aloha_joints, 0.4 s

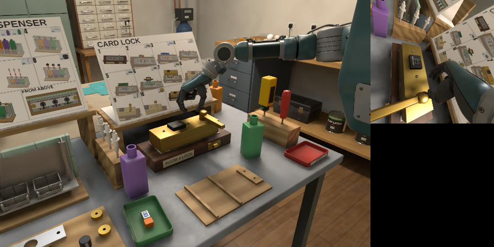R joints 73 24 -84 73 82 -48 -12, 639 33 933, 0 1 -100, 54 84 1, 29, tips 9 28 122, 24 72 125, 7 73 125, -10 40 66, -22 39 60. Torso joints 755. Camera -85 472 1288, 78 -44 -44, -50 -87 -1
[1.273, 0.427, -1.459, 1.281, 1.432, -0.837, -0.202, 0.31, 0.009, 0.028, 0.122, 0.024, 0.072, 0.125, 0.007, 0.073, 0.125, -0.010, 0.040, 0.066, -0.022, 0.039, 0.060, 0.755]

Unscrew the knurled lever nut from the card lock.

[1.263, 0.481, -1.469, 1.383, 1.389, -0.833, -0.132, 0.33, 0.020, 0.025, 0.124, 0.024, 0.072, 0.125, 0.006, 0.072, 0.125, -0.010, 0.040, 0.065, -0.022, 0.039, 0.060, 0.755]
